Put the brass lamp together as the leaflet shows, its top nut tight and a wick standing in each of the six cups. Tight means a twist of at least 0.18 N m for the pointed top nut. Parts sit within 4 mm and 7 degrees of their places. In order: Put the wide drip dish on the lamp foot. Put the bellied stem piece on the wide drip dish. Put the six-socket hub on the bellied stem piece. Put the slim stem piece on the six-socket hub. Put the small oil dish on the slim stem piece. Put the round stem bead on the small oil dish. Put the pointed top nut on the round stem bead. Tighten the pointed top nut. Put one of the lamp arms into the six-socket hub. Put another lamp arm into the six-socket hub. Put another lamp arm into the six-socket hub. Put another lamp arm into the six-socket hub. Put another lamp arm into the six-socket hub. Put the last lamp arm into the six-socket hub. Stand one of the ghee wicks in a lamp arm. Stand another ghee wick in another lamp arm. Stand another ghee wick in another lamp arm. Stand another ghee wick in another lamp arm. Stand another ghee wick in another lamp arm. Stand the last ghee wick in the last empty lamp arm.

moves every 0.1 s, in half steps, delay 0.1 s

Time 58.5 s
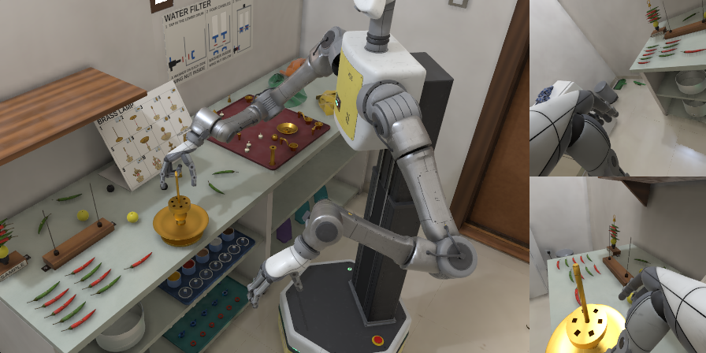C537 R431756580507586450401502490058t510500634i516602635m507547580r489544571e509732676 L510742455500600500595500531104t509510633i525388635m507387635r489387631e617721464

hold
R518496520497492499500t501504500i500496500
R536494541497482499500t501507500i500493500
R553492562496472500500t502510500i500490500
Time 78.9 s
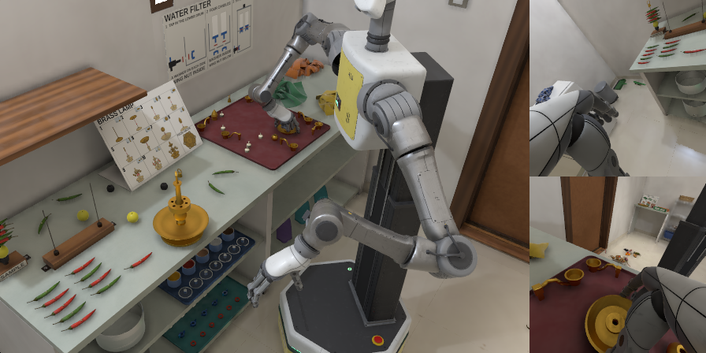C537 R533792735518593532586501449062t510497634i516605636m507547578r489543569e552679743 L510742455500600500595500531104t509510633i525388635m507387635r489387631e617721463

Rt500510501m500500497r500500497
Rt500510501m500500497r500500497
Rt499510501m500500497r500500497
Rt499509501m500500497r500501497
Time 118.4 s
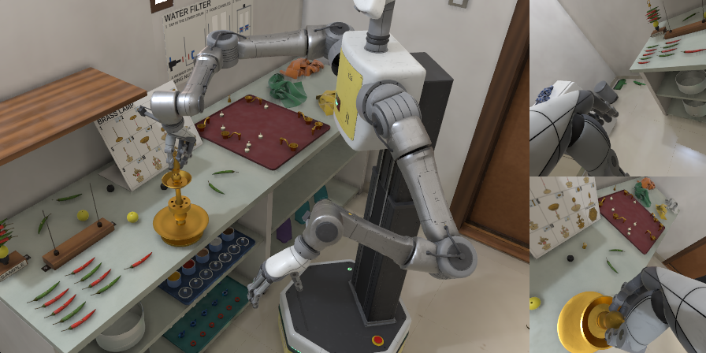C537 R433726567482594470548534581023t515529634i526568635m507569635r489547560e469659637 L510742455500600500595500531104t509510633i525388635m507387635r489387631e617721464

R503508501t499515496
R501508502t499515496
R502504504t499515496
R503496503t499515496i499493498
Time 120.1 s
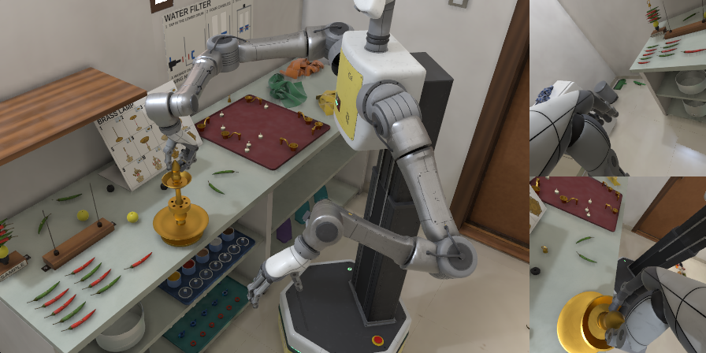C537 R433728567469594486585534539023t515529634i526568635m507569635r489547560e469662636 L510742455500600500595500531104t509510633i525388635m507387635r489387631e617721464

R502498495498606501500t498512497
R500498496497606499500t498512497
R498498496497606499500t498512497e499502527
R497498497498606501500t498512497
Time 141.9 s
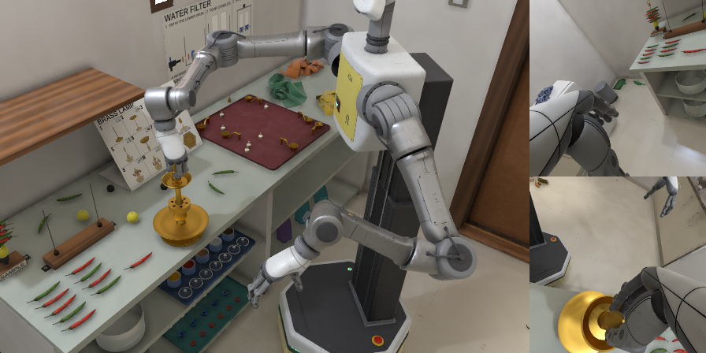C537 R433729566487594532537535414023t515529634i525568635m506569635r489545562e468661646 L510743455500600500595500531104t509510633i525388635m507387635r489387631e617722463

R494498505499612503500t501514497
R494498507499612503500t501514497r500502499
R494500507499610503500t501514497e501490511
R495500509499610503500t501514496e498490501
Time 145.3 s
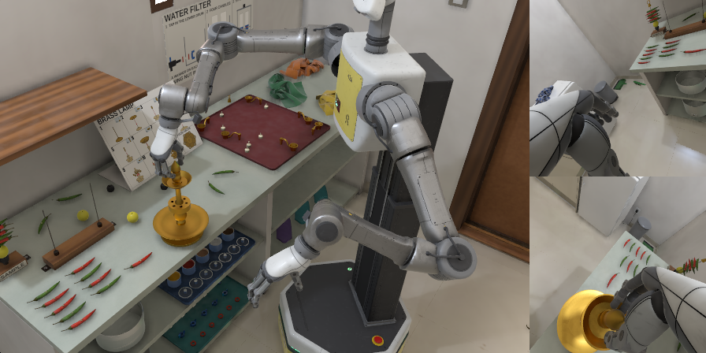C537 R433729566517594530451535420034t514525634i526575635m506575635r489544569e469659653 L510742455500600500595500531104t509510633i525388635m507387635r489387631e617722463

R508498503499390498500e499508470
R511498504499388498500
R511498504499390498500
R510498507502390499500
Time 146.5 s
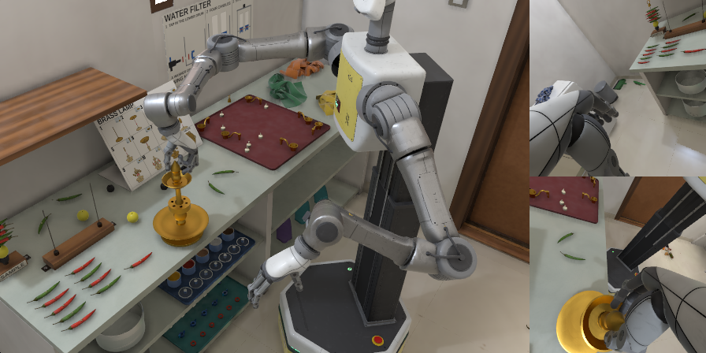C537 R434729567470594484585534541034t514525634i526575635m506575635r489544571e469661636 L510742455500600500595500531104t509510633i525388635m507387635r489387631e617722463

R501498506502464499500
R502496504500482500500
hold
hold
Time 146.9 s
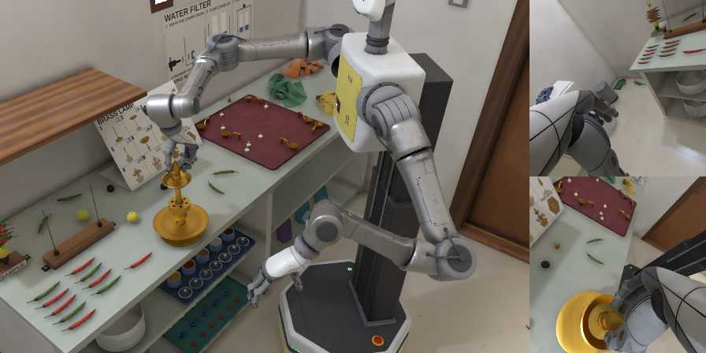C537 R433729567474594478573534559034t514525634i526575635m506575635r489544571e469661636 L510742455500600500595500531104t509510633i525388635m507387635r489387631e617722463

Rt500502500i500499500m500498500
Rt501506500i500496500m500495500
R502498504501502502500
Rt500501500i500496500m500495500
R502500504500504500500i500496500m500495500
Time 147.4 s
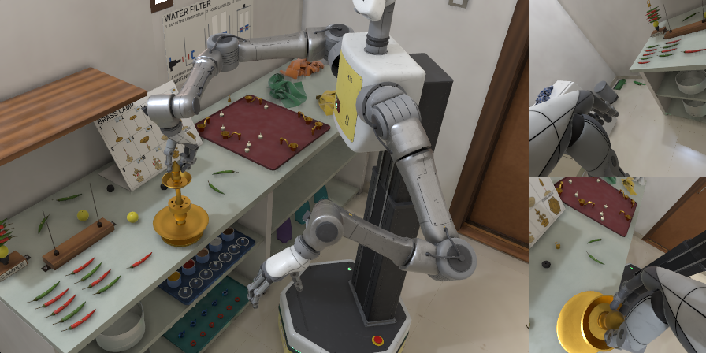C537 R433729567473594479573534559028t515528635i526572635m506571635r489544571e469661635 L510742455500600500595500531104t509510633i525388635m507387635r489387631e617722463

R503500503500510500500i500496500m500498500
R503498501500524500500i500496500m500500499
R504498500498542501500i500495500
R505498497498572501500t501505499i499499500m500497499e499502498
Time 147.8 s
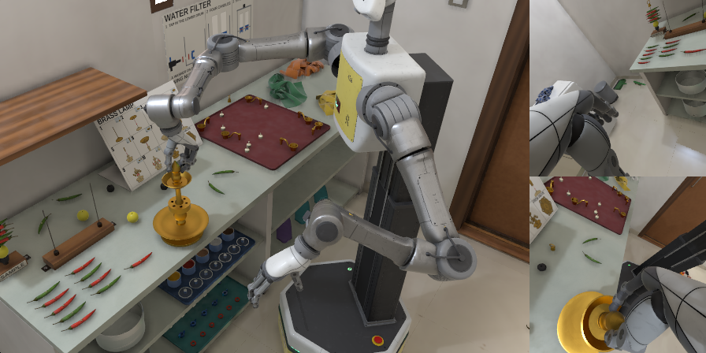C537 R433729567471594482578534552026t515527635i526568635m506570636r489544571e469661635 L510742455500600500595500531104t509510633i525388635m507387635r489387631e617722463

R505498496500598500500t501510498i499498499m500494499r500500498
R502498495498610501500t501516496i498495498m500492498r500500497
R502498495498612501500t501516496i499493497m500491497r500500497e498504525
R498498496498612501500t501515497r500500497
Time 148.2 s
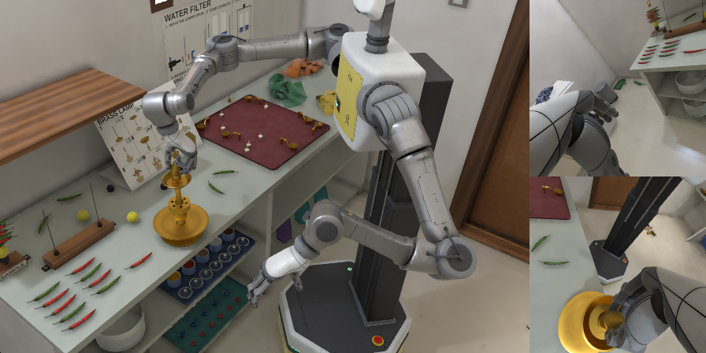C537 R434729566465594504593535491024t515529634i526568635m507570636r489544570e469662638 L510742455500600500595500531104t509510633i525388635m507387635r489387631e617721464

R497498497498612501500t501515497r500500497
R495498498498612501500t501515496r500500497e500494538
R496498500498612501500t501514496r500500497
R494500501499610503500t501514496r500501497
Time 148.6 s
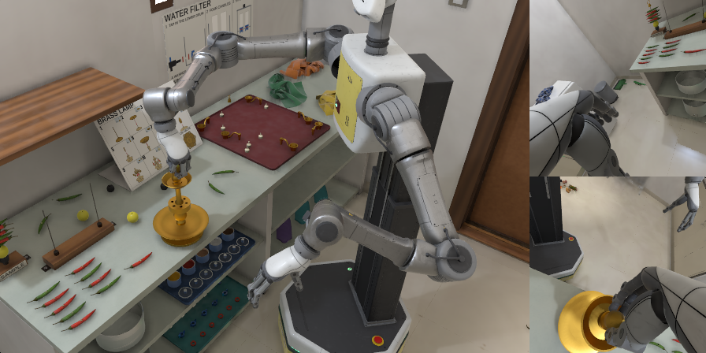C537 R433729566480594529554535423023t515529634i526568635m507570636r489544566e469662644 L510742455500600500595500531104t509510633i525388635m507387635r489387631e617722463

R493500503499612503500t501514496r500501497e500484529
R494498505499612503500t501514496r500501497
R494500507499610503500t501514496
R495500509499612503500t501514496m499490496r499501498
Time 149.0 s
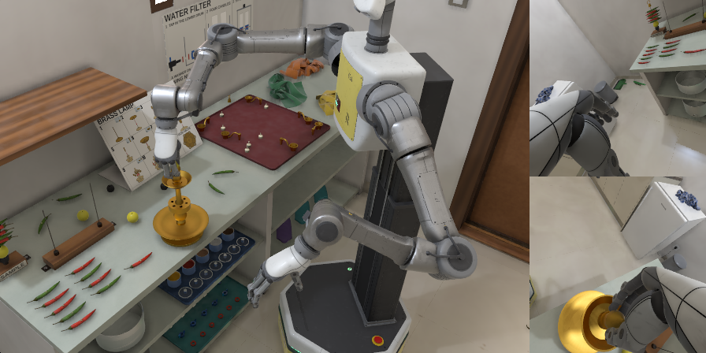C537 R433729565509594534477535409023t515529634i526568635m507570636r489545562e468658651 L510742455500600500595500531104t509510633i525388635m507387635r489387631e617721464

R496498511499612503500t501514496r499502499
R496498511501612502500t501514497e498496492
R497500512501612502500t501514497m500490496e499494483
R499498512501612502500t500514497
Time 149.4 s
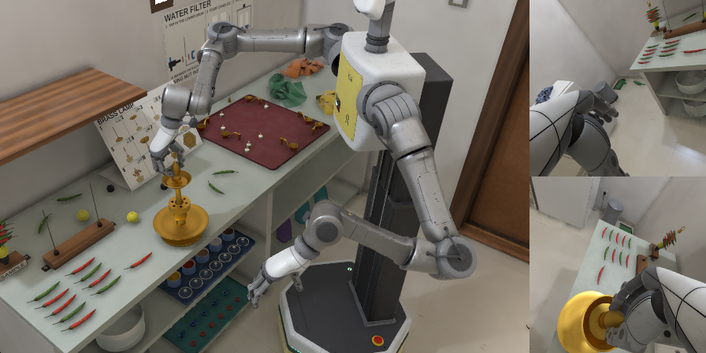C537 R432729566531594515416534458023t515530634i526568635m506569636r488547560e468658653 L510742455500600500595500531104t509510633i525388635m507387635r489387631e617722463

R501498513500612500500t500514497
R503500512500610500500t500514496
R505500511502608499500t500514496e500504462
R506498508502594499500t501515496i498494499
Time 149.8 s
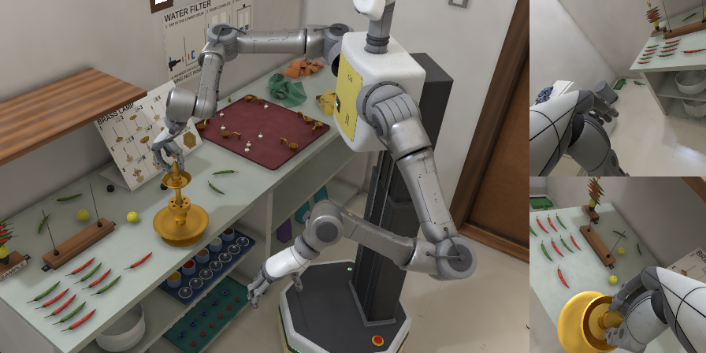C537 R432729566531594486413534535023t515529634i526567635m507569635r488547560e468659649 L510742455500600500595500531104t509510633i525388635m507387635r489387631e617722463

R506498508502574499500t501515496
R505498506500554500500t501515497
R504498505500536500500t501515496m500492497
R503498503502518499500t501515496
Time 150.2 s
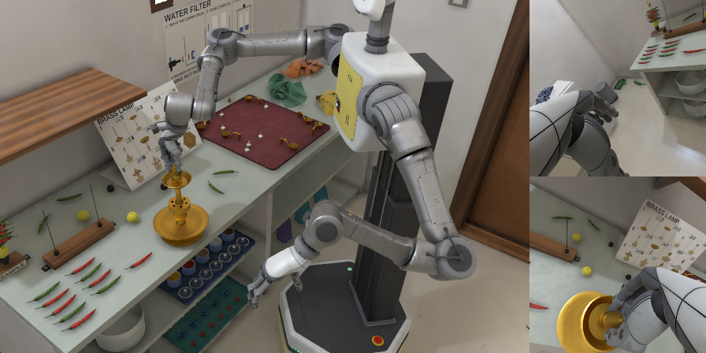C537 R432729567518594471450534580023t515528634i526567635m507568635r488547560e469660644 L510742455500600500595500531104t509510633i525388635m507387635r489387631e617722463

R503498503t501515496
Rt501515496
Rt500515496
Rt500511498i499495499m500494498
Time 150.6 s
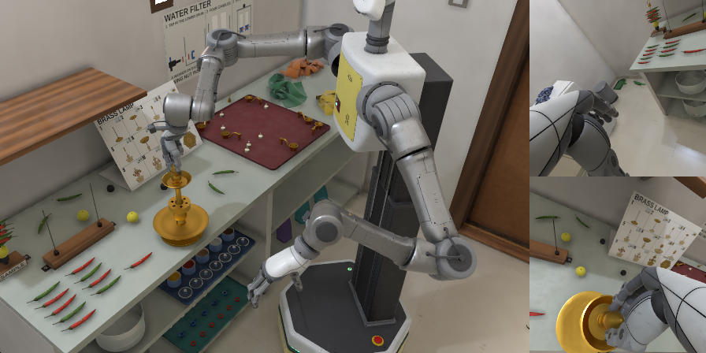C537 R432729567517594471454534582023t515529634i526568635m507568635r488547560e469660643 L510742455500600500595500531104t509510633i525388635m507387635r489387631e617722463

R502498504498496501500t500504499i500498499m500498499
R502498504498490501500t500499500i500501500m500501500
R501500502500474500500
R500498500500452500500i500501500m500501500
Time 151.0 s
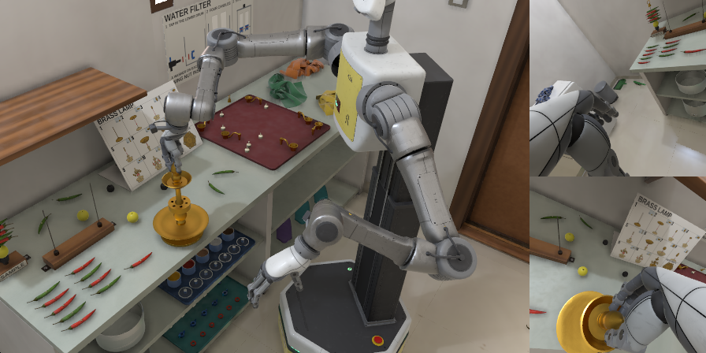C537 R432729567518594471449534579026t515527634i526569635m507569635r488547560e469660644 L510742455500600500595500531104t509510633i525388635m507387635r489387631e617722463

R498498496500422500500t500499500i500501500m500501500e499490516
R498498496500400500500t500497500i500503500m500503500 Le495500498
R498496496498392501500t499496500i500507500m500506500r500498503
R500496496497388499500t500498500i500506500r501497507
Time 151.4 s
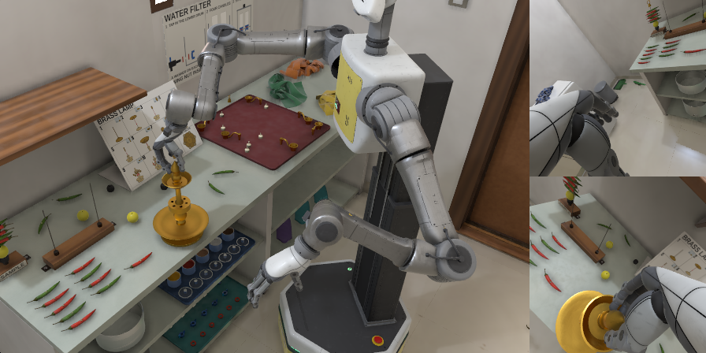C537 R432729566533594492409534525032t514524634i526573636m507573635r488546561e468657649 L510742455500600500595500531104t509510633i525388635m507387635r489387631e617721463

R503502497499388498500t500501500i500503500r501497507
R505498496498390501500r500499506
R505498496498390501500r500500504e502496514
R507498497497390499500r500500503
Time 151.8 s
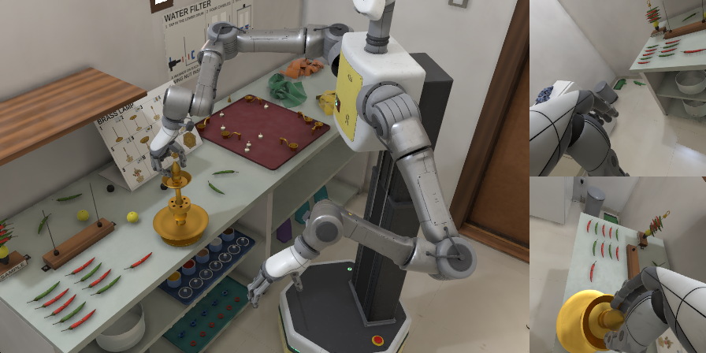C537 R433730566530594517417535456035t514525634i526576636m507576635r489544568e468658652 L510742455500600500595500531104t509510633i525388635m507387635r489387631e617722463

R507496497497390499500
R508498498497388499500
R509498500499388498500r500500501
R510498502499390498500
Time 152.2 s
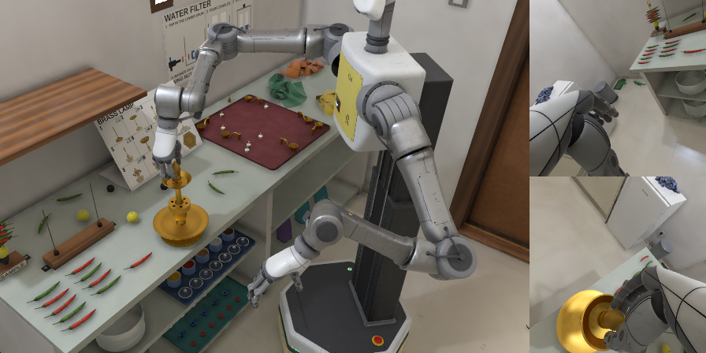C537 R433730566507594534479535409034t514525634i526576636m507576635r489544571e468658652 L510742455500600500595500531104t509510633i525388635m507387635r489387631e617721463

R511498504499390498500
R511498506500388500500e499510461
R510498507502388499500e502504457
R510496507502390499500e501506449
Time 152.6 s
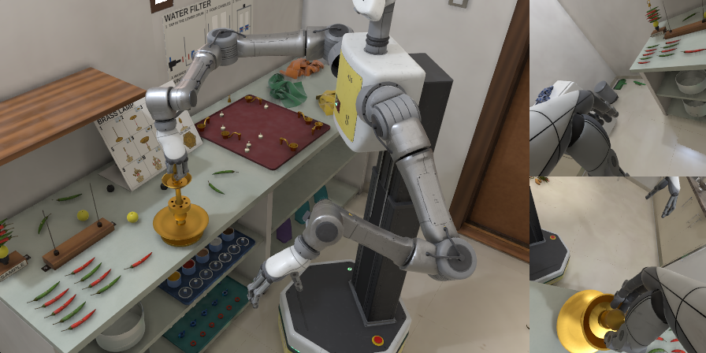C537 R433730566478594527555535424034t514525634i526576636m507576635r489544571e468661647 L510742455500600500595500531104t509510633i525388635m507387635r489387631e617722463

R508496507501390497500e503506454
R505500511502388499500e503504459
R502498510502390499500e503502459
R502496510504392498500e505498467
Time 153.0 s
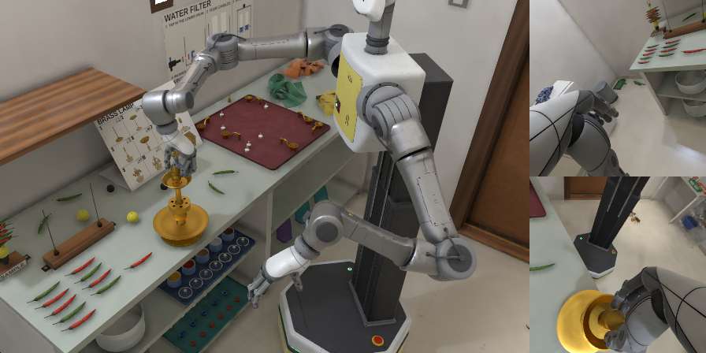C537 R433730567465594502593535491034t514525634i526576636m507576635r489544571e469662639 L510742455500600500595500531104t509510633i525388635m507387635r489387631e617722463

R502498510503408501500e501498473
R502500508503426501500e502500486
R501496506502446499500e501498484
R502498504502464499500
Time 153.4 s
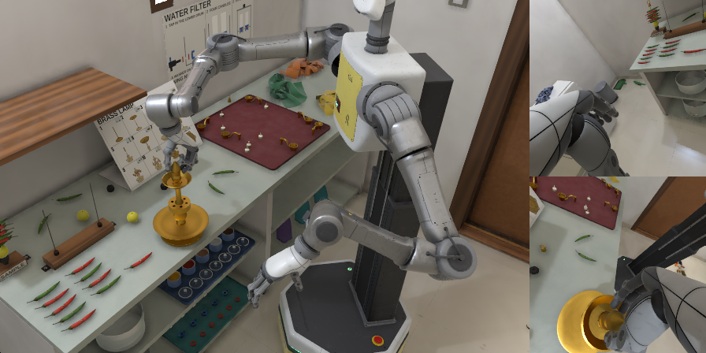C537 R433730567471594481579535550034t514525634i526576636m507576635r489544571e469661636 L510742455500600500595500531104t509510633i525388635m507387635r489387631e617722463

R502498504501482502500
hold
hold
hold
R503498501t501504500i500496500m500496500
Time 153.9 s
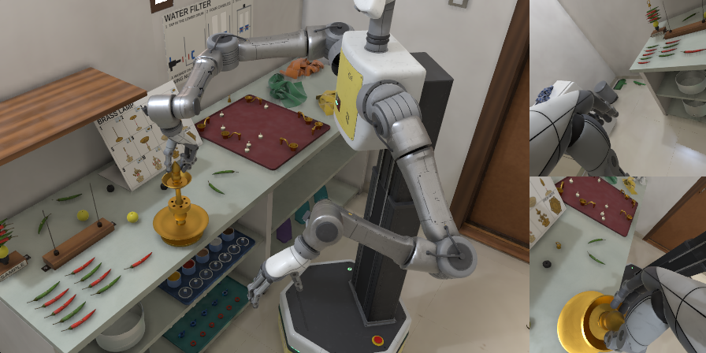C537 R433729567473594478573535560034t514525634i526576636m507576635r489544571e469661636 L510742455500600500595500531104t509510633i525388635m507387635r489387631e617721464

R503498501500502500500t501506500i500494500m500495500
Ri500494500m500495500
R503498503500502500500t500500499i500494500m500495500
R503498503500504500500i500494500m500495500
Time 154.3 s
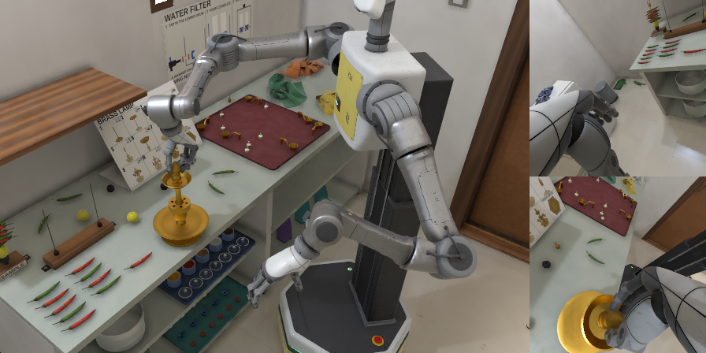C537 R433729567473594479573534559026t515528635i526570636m507571636r489544571e469661635 L510742455500600500595500531104t509510633i525388635m507387635r489387631e617721464

R503498503500510500500t500503499i500499499m500499499
R503498501500524500500t501510499i499498499m500498499r500500499
R502498499500542500500t502516497i499496498m500496498r500500497
R504498498498572501500t502517496i499494498m499494497
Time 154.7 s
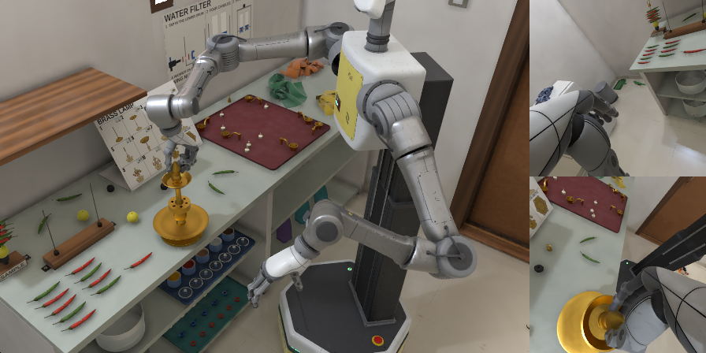C537 R433729567470594483581534548024t515529634i526568635m507570635r489544571e469661635 L510742455500600500595500531104t509510633i525388635m507387635r489387631e617721464

R505498497498598501500t501515496i499493498m499493497r500500497e499506507
R505498496498608501500t501514496m499492497r500500497
R503498497498610501500t501514496r500500497e497502521
R501498497498610501500t501514496i498493498r500500497
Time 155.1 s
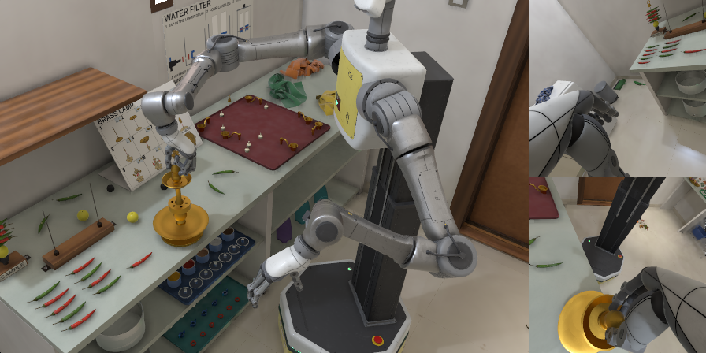C537 R433729566466594507592535481023t515530634i526568635m506570635r489544567e469662637 L510742455500600500595500531104t509510633i525388635m507387635r489387631e617720464

R498498496498610501500t501515496m500494498r500501497
R497498497498610501500t501515496r500501497e499494531
R496498500498610501500t501515496r500501497
R496498500498610501500t501515496
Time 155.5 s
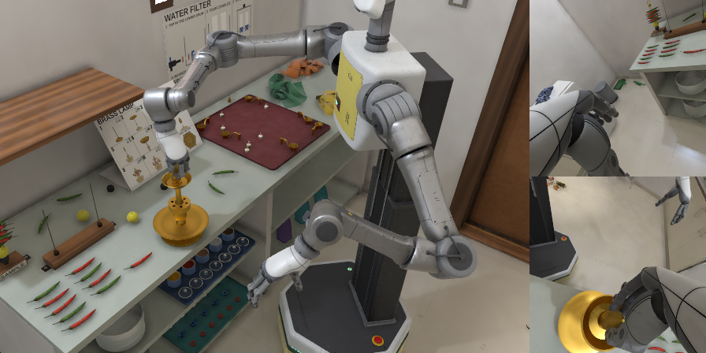C537 R433729566487594532538535414023t515530634i526568635m506570635r489545562e469661646 L510742455500600500595500531104t509510633i525388635m507387635r489387631e617720464

R495498503499610503500t501514497r500501498e499490531
R495498503499610503500t501514497
R495498504499610503500t500514496r500501499
R494498507499610503500t500515496
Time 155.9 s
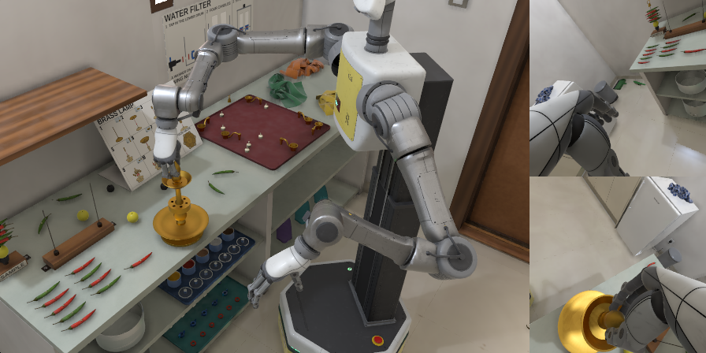C537 R433729566515594532461535415023t515530634i526568635m506570635r489546560e469659652 L510742455500600500595500531104t509510633i525388635m507387635r489387631e617721464

R495498509499610503500t500515496e500494504
R497498508501610502500t500514496e499498494
R498498510501608502500t500514497 Le496500500
R500498509501592502500t500514497
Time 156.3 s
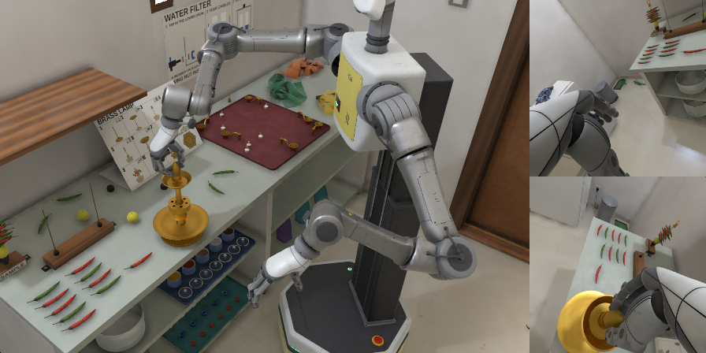C537 R433729566532594514414534463023t515530634i526569635m506570635r489546560e469658653 L510742455500600500595500531104t509510633i525388635m507387635r489387631e617721464

R502498508500574500500t500514497
R502500508500554500500t500514496
R503498505503536501500t500514496
R502498504502518499500t500515496
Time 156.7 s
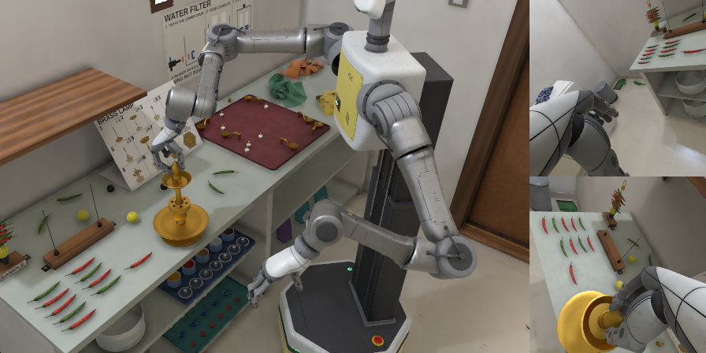C537 R432729566534594496406534510023t515530634i526569635m506569635r489546560e468659651 L510742455500600500595500531104t509510633i525388635m507387635r489387631e617721464

R501498502500506500500t500514496
Rt500515496
Rt500515496
Rt500519494i498490497m500493497
Rt502532488i497484494m500486494r500500501
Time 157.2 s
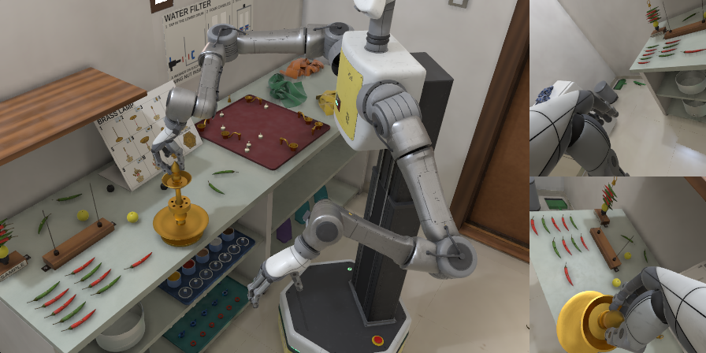C537 R432729566533594495407534515022t515530634i526568635m506569635r489546560e468659650 L510742455500600500595500531104t509510633i525388635m507387635r489387631e617721464

Rt504542481i497478491m500481491
Rt504542481
R501498502500502500500t504542481i496478492m499480491r500500499
Rt504542481
R503498501499502498500t504542481
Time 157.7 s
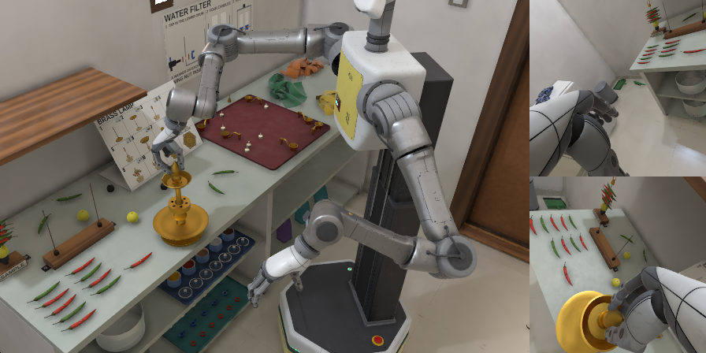C537 R432729566533594495407533515021t515530634i528567635m507569635r489546561e468659650 L510742455500600500595500531104t509510633i525388635m507387635r489387631e617721464

R501498502499504498500t504542480
R501498502499506498500t504542480
R503498503500510500500t504543480
R502498504500516500500t504542480i495479491
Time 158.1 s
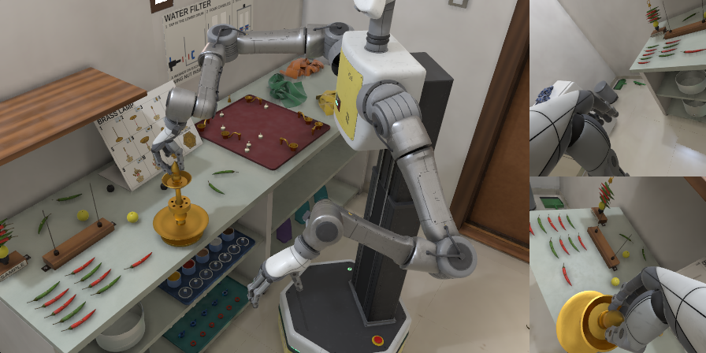C537 R432729566533594494408534518021t515530634i527567635m507569635r489546560e468659650 L510742455500600500595500531104t509510633i525388635m507387635r489387631e617721464

R502498504499524498500t504542480
R502498504499530498500t504542480
R502498504500532500500t504542481e500498485
R503498505500532500500t504542481
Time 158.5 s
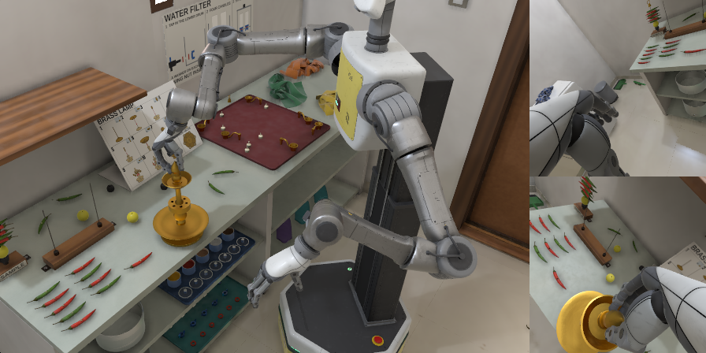C537 R432729566531594487413533537022t515530634i526568635m507569635r489546560e468660648 L510742455500600500595500531104t509510633i525388635m507387635r489387631e617721464

R504498505499532498500t504542480
R502498504501532497500t504542480
R503498503501530497500t504542480
R503498503500530500500t504542480
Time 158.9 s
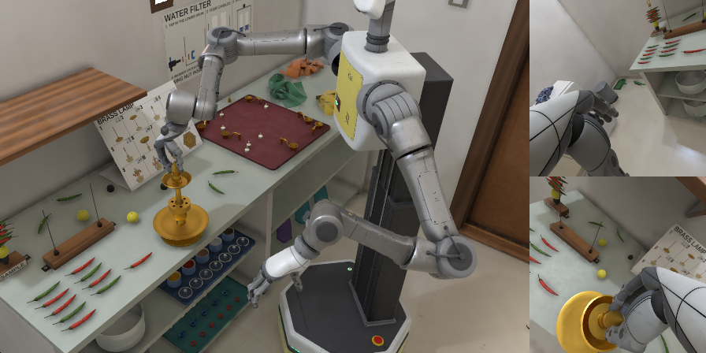C537 R432729567527594480424534556022t515530634i526568635m507569635r489546560e468660646 L510742455500600500595500531104t509510633i525388635m507387635r489387631e617721464

R504498505500532500500t504542480
R504498505499532498500t503542480
R503498503499532498500t503542481e501502482
R502498504499532498500t503542481
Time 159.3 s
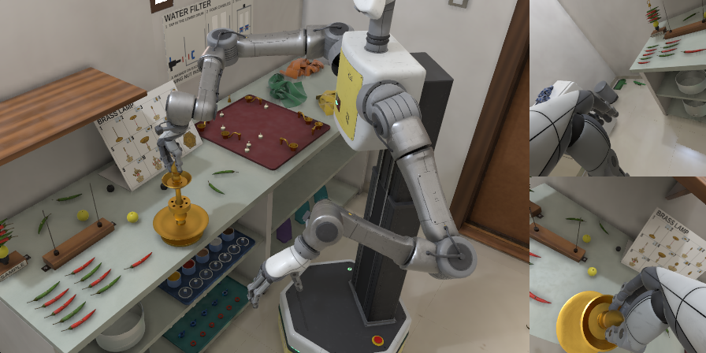C537 R433729567522594475437534570021t515530634i526568636m507569635r489546560e469661645 L510742455500600500595500531104t509510633i525388635m507387635r489387631e617721464

R502498504499528498500t503542481
R501498502500522500500t503542480m499481491
R501498502500518500500t503542480
R501498502499512498500t503542480
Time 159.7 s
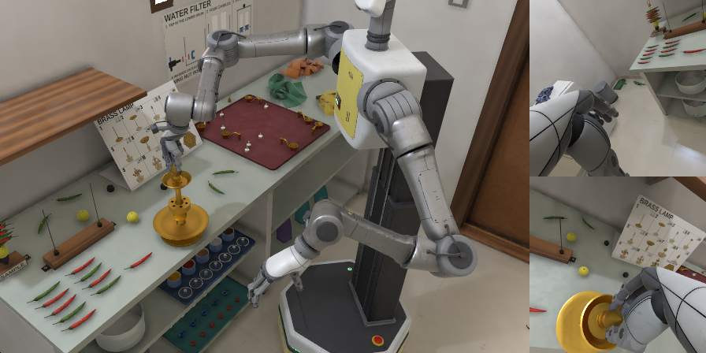C537 R433729567517594471451533580021t515530634i526568636m506568635r489546560e469661643 L510742455500600500595500531104t509510633i525388635m507387635r489387631e617720464

R502498504499506498500t503542481i496478491
Rt503542481
Rt503542481
Rt503542481
Rt501533488i497483494m500486494
R501498502499500498500t500512497i499494498m500495498
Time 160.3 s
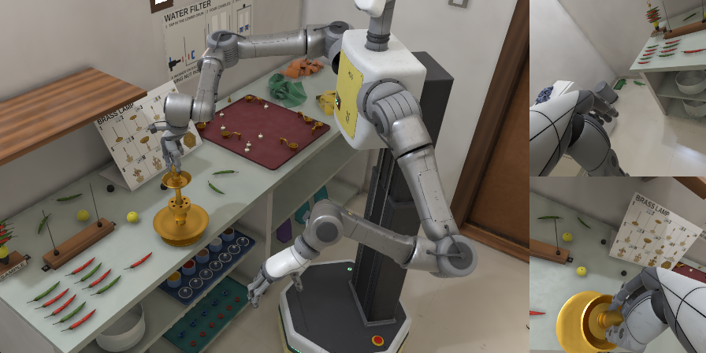C537 R433729567517594471453534582021t515530634i526568635m506568635r489546560e469661643 L510742455500600500595500531104t509510633i525388635m507387635r489387631e617720464

R501498502500494500500t500499500i500501500m500501500
R501498502498474501500
R498498501497452499500i499501500m500501500
R497498499499426498500t500500499m500501500
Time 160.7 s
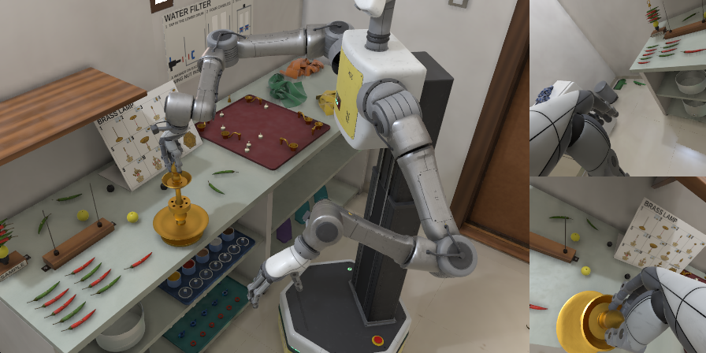C537 R433729567521594473442534574025t515528634i527570636m505570635r489546560e469661644 L510742455500600500595500531104t509510633i525388635m507387635r489387631e617720464

R498498496500406500500t500498500i500503500m500503500e500490524
R500498496498396501500t499495500i500507500m500507500r500499503
R500498496498396501500m501507500r500498506
R503498497498394501500t500498500m501503500r500498508e500496520
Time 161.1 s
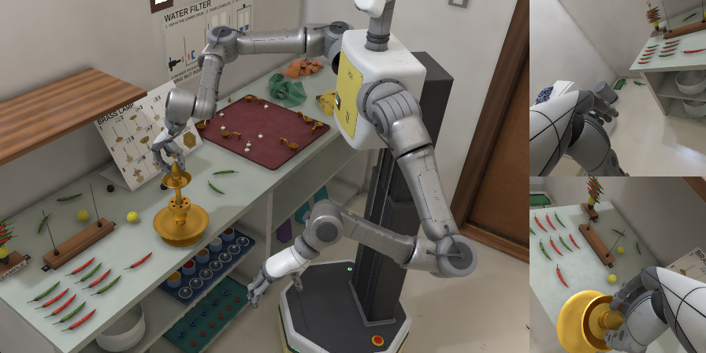C537 R432729566534594498406534509036t514524634i526576636m506576635r489545563e469660650 L510742455500600500595500531104t509510633i525388635m507387635r489387631e617720464

R505498496497394499500t500501500i499500500r500499506 Le496500500
R507498497497396499500r500499505e500498509
R507500497497396499500e500498504 Le496506495
R505496497497396499500t500501500r500500502e500498500
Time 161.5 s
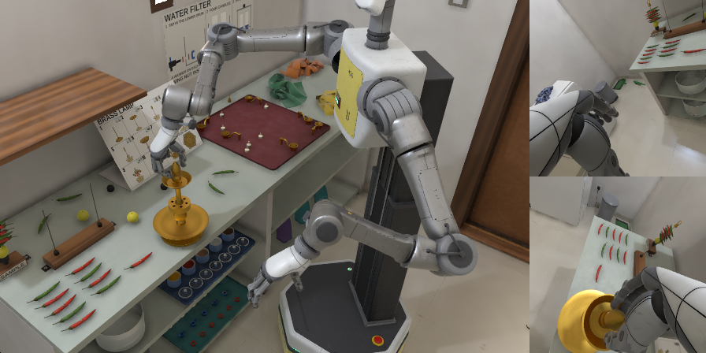C537 R433729566526594523429535438035t514525634i525576636m506576635r489543570e469658653 L510742455500600500595500531104t509510633i525388635m507387635r489387631e618720465

R509500500498394501500
R508494498498394501500
R509498500499398498500
R508498503499414498500e501506473
